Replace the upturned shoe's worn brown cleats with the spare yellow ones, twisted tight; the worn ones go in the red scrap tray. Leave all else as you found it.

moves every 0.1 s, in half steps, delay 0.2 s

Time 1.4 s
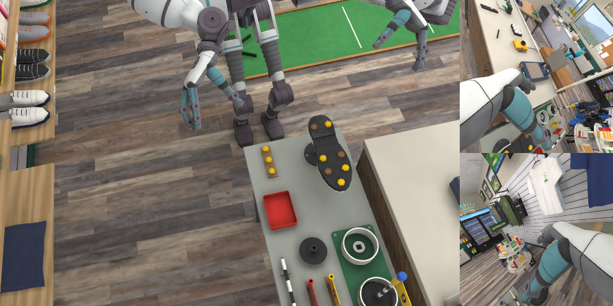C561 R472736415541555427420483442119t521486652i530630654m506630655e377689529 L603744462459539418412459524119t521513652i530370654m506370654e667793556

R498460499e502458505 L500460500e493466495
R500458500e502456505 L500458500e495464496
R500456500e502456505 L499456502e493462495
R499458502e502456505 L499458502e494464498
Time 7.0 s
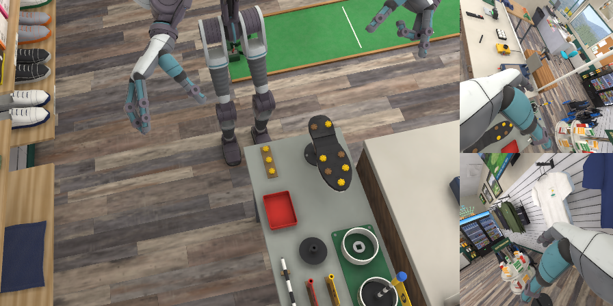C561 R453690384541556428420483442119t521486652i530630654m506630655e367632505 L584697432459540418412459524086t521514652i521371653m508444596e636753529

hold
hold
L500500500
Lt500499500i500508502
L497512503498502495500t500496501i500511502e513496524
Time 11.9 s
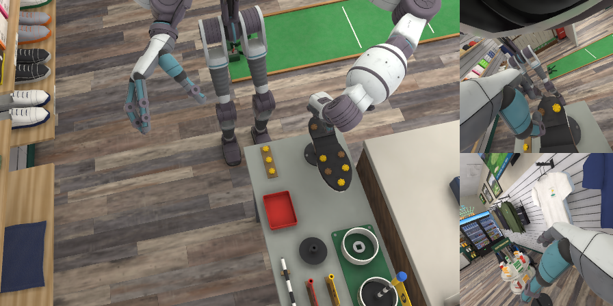C561 R453689384541556428420483442119t521486652i530630654m506630655e367632505 L552816453498600503541504409020t524470634i525413635m508445593e626752511

L491546507
L489546507
L490542505
L492536505
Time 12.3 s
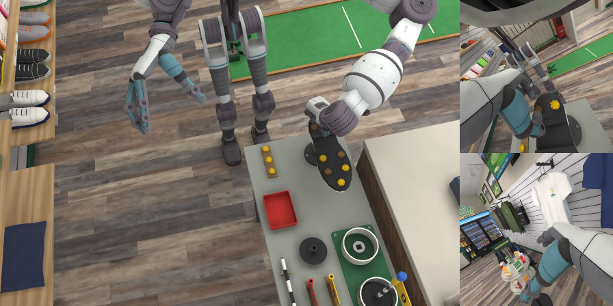C561 R453690384541556428420483442119t521486652i530630654m506630655e367632505 L550825454498600504541504409020t524470634i525413635m508445593e624757511

L494528504e497506497
L497518503
L497512501
Lt500501500
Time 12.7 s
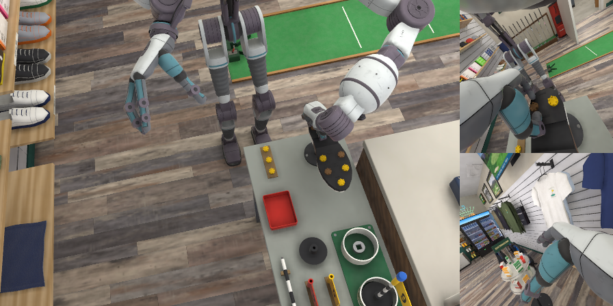C561 R453690384541556428420483442119t521486652i530630654m506630655e367632505 L549831455498600503541504409020t524470633i525413635m508445593e624759511

hold
Lt499501501
L499510502i499500501
L497508501t499499501i499501501
L497502503t499496501i500504501
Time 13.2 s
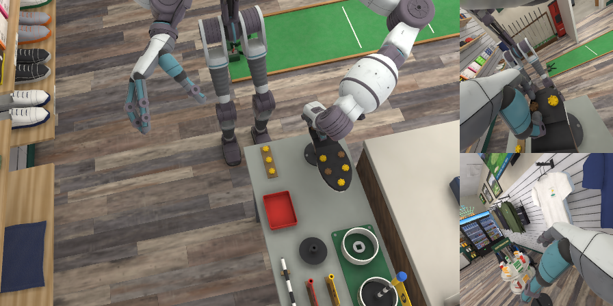C561 R453690384541556428420483442119t521486652i530630654m506630655e367632505 L548831455498600503541503409020t525470632i525414634m508445593e624759511

L495494502
L496494501t500495500i500503500
Lt501491497i501509496m500500498
Lt502482492i503518491m500501496
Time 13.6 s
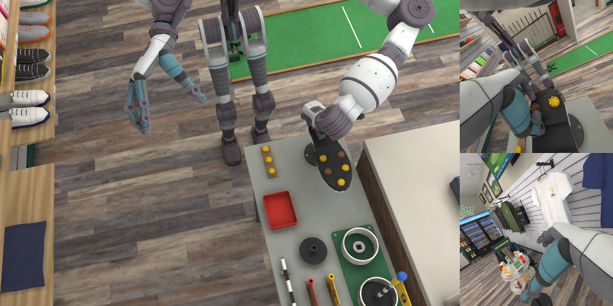C561 R453690384541556428420483442119t521486652i530630654m506630655e367632505 L548830455498600503541504409015t524467633i526417635m508445593e624759511

Lt500504501i500498501m500501500
Lt500504501i499497503m500500502
Lt501494497i501506499m500499500
Lt502480492i504519491m500500496
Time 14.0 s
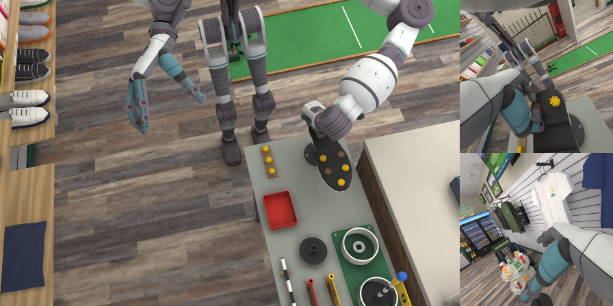C561 R453689384541556428420483442119t521486652i530630654m506630655e367632505 L548830455498600503541504409011t524465633i526421634m509446592e624759511

Lt503473486i505525485
L499500502501500498500i504524486m500500496
Lt503472485i504525485m500500496
L501502503500496500500m500500496
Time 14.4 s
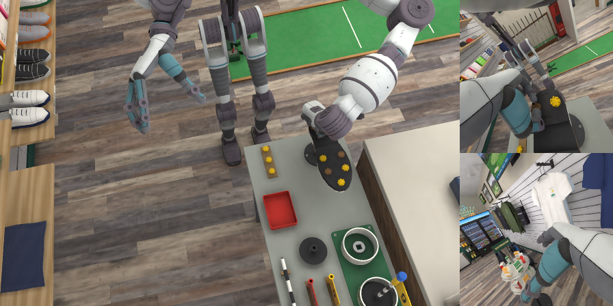C561 R453690384541556428420483442119t521486652i530630654m506630655e367632505 L548830455499600503541504409007t525463633i528425634m509446588e624759511

L499502502502478501500i505525484m500500496
L499502502502456501500m500500496
L498502499499432502500e535502555
L498502499499414502500t506472483m500499497
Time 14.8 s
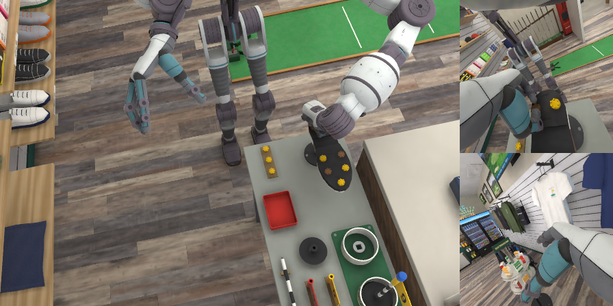C561 R453690384541556428420483442119t521486652i530630654m506630655e367632505 L548829455498600504555504417006t522462634i527425635m509446582e626759514

L498502499499406502500
L499502497501404503500e550494590
L501502498499404502500
L501502498499406504500
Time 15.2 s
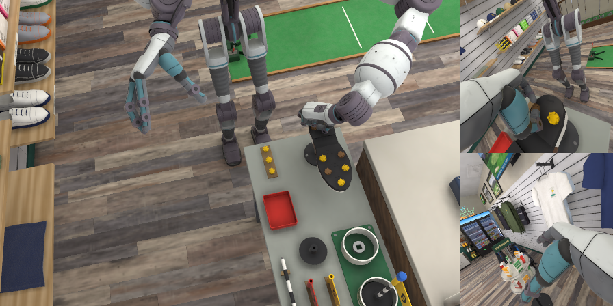C561 R453689384541556428420483442119t521486652i530630654m506630655e367632505 L548829455497600502595503469007t523462634i527425635m509445580e636759531

L500502500499414504500
L502502501499420504500e527478567
L502502501497426503500
L500502500497432503500e513502552
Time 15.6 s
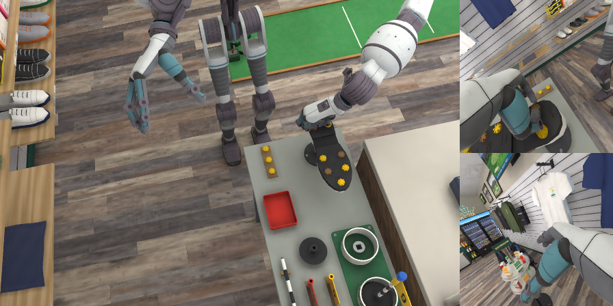C561 R453689384541555428420483442119t521486652i530630654m506630655e367632505 L548829455497600500595503533007t523462634i527425635m509445580e643755547

L500502500499436502500e505522546
L502502501499438502500
L501504503497438501500
L501504503498438499500
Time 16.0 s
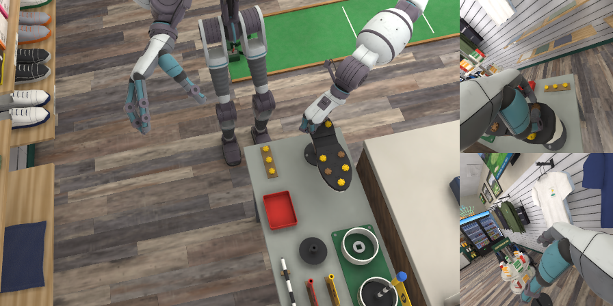C561 R453689384541555427420483442119t521486652i530630654m506630655e367632505 L548829454497600498568503573007t523462634i527425635m509445580e644757556

L501504503500434500500
L501504503500426500500
L501504503498420499500
L501504503498414499500
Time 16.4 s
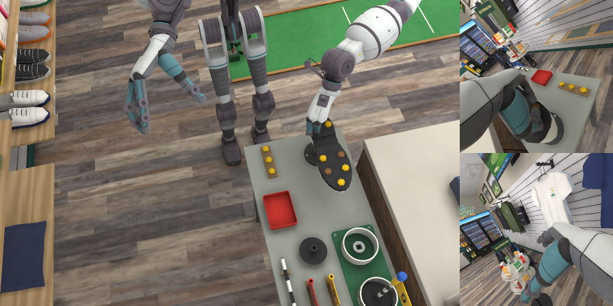C561 R453690384541556428420483442119t521486652i530630654m506630655e367632505 L548829454499600497524503597007t523462634i527425635m509445580e642765558

L501504503500408500500e448582449
L501504503501406498500e438578429
L499504502501408498500e430574422
L499504502501420498500
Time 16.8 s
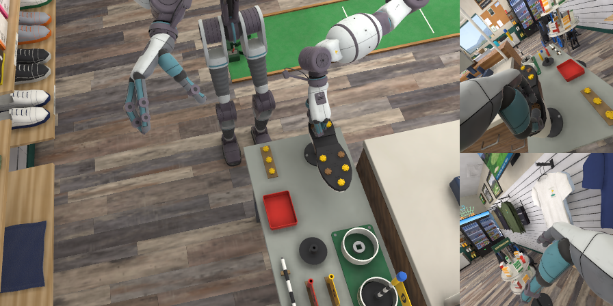C561 R453690384541556428420483442119t521486652i530630654m506630655e367632505 L549829455500600496459504591007t525462634i527425635m509445580e632782549

L499504502501438496500
L499504502501466496500
hold
hold
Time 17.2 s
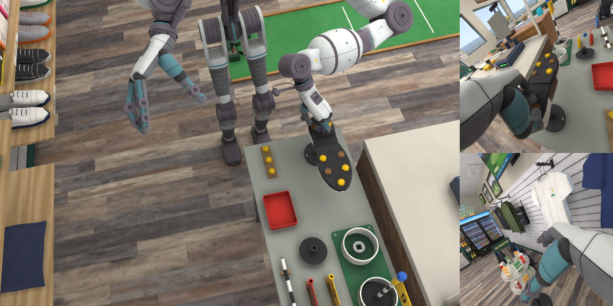C561 R453690384541556428420483442119t521486652i530630654m506630655e367632505 L549829455502600497423504564007t524462634i527425635m509445580e620793539

Lt503479489i504519489m500500499
Lt501494497i501506497m500500499
Lt500501500i500499500m500500501
Lm500500501
Lt500501500i500499500
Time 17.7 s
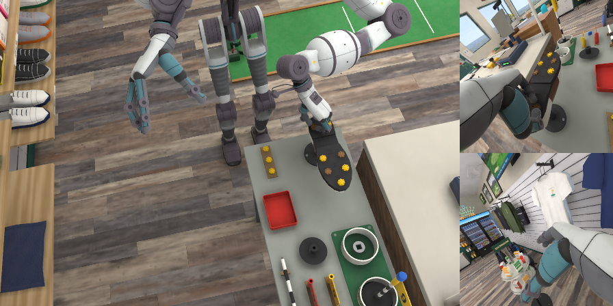C561 R453690384541556428420483442119t521486652i530630654m506630655e367632505 L549829455503600497423504564007t524462634i527425635m509445579e620793539

Lt500502500i500499500
Lt500504500i499496500
Lt500504500i499494500m500501504
Lt500502500i499496500m500500507
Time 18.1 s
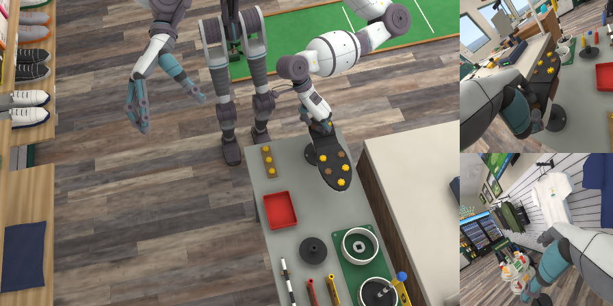C561 R453689384541556428420483442119t521486652i530630654m506630655e367632505 L549830455503600497423504564011t524465633i526422635m509445580e620793539

Lm500500507
L500500500500504500500t500499500m500500507
L500496500500526500500m500501506e529470513
L498494499500554500500m500500504
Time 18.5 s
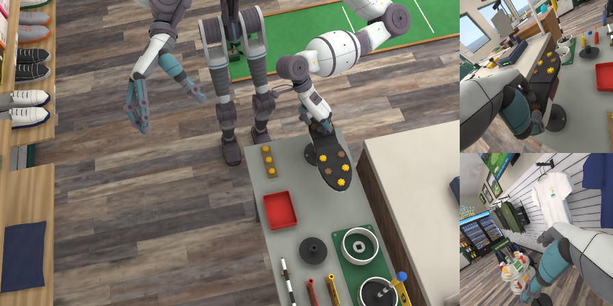C561 R453689384541556428420483442119t521486652i530630654m506630655e367632505 L549830455503600497424504565014t524466633i526418635m509445588e620793539

L501494498500578500500m500500502
L500498500501596503500e579410575
L501498503501604503500m500500501
L499498502499604504500
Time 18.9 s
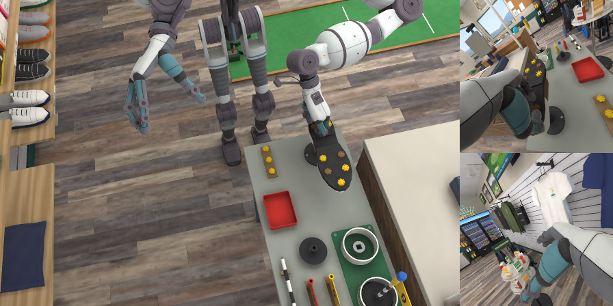C561 R453689384541555428420483442119t521486652i530630654m506630655e367632505 L548829454503600497468504595013t524466633i526418635m509446592e633779548

L500500500498592506500e547416547
L501500498500578506500
L501498498501572504500
L500498500501568504500
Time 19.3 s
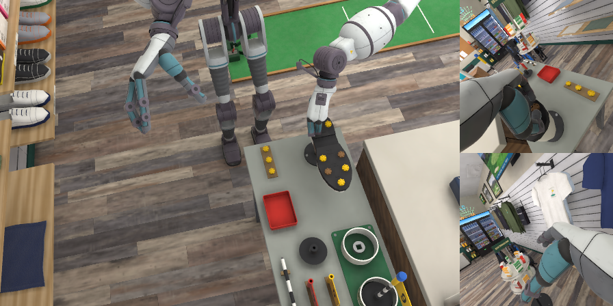C561 R453689384541556428420483442119t521486652i530630654m506630655e367632505 L548829455500600497535503594013t524466633i526418635m509446593e643762557

L500498500501564504500
L501500498501562503500e503466474
L501500498501562503500
L501500498501564503500
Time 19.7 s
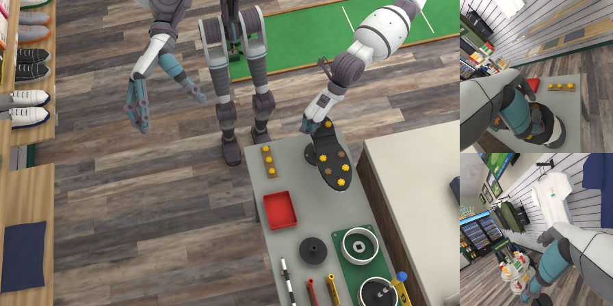C561 R453689384541556428420483442119t521486652i530630654m506630655e367632505 L548829455498600497575503566013t524466633i526418635m509446593e645754554

L500502500502566501500
L498500499502570501500
L498498499502582501500
L498500499503596499500
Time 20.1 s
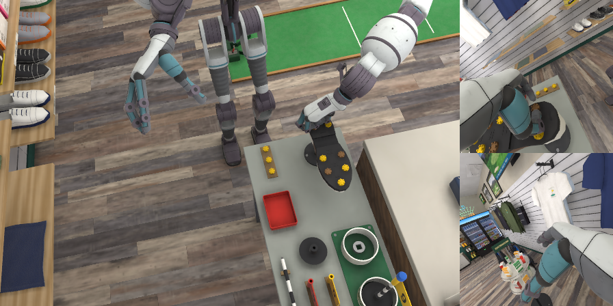C561 R453689384541556428420483442119t521486652i530630654m506630655e367632505 L548829455497600498597504523013t524466633i526418635m509446593e643754546

L496500499503604499500
L496500501504606499500
L496500499503588497500e450506408
L498502499503566497500
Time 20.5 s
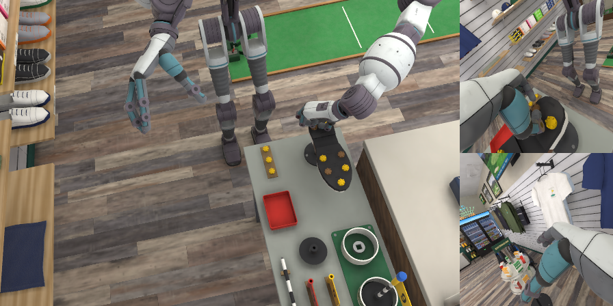C561 R453690384541556427420483442119t521486652i530630654m506630655e367632505 L548829455495600501587504451013t524466633i526418635m509446593e634759527

L499504502503544497500
L499502502503526497500
L499502502501514498500
hold
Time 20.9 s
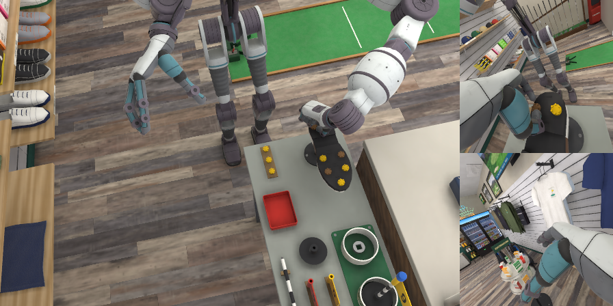C561 R453689384541556428420483442119t521486652i530630654m506630655e367632505 L548829455497600503564504424013t524466633i526418635m509446593e628760517

L500500500
hold
Lt500499500i500501500
Lt500495500i501504500
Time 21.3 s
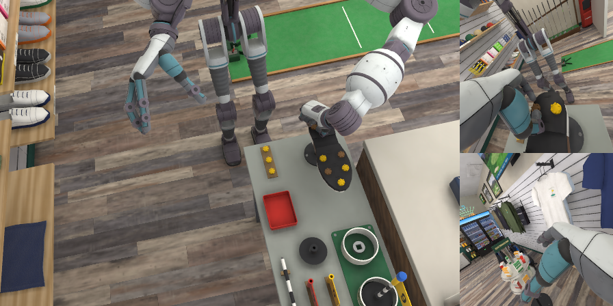C561 R453690384541556428420483442119t521486652i530630654m506630655e367632505 L547829455497600503563504422013t524466633i526418635m509446593e627760517

Li501505500
Lt500501500i501505501
Li500505500
Li500505500
Li500505500
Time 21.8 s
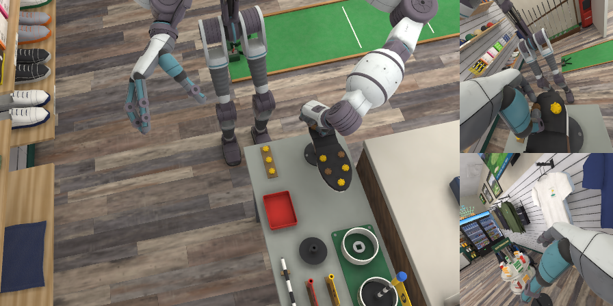C561 R453690384541556428420483442119t521486652i530630654m506630655e367632505 L548829455497600503563504422009t524464634i527424636m509446593e627760516

Lt500499499i500501499
Lt500495499i500503498m500500498
Lt500492497i501506496m500501496
L501500498500498500500t501491497i502508496
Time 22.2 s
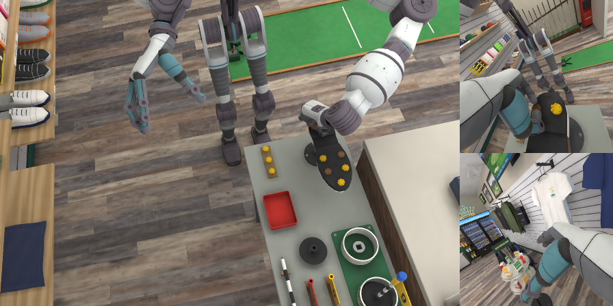C561 R453689384541556428420483442119t521486652i530630654m506630655e367632505 L547829455497600503563504422008t524465633i527427636m509446593e627760517

L500502500500480500500t501491497i502509496m500500496
L501500498500458500500m500500496e524496534
L503502499500434500500m500500496
L503502499500414500500m500500496
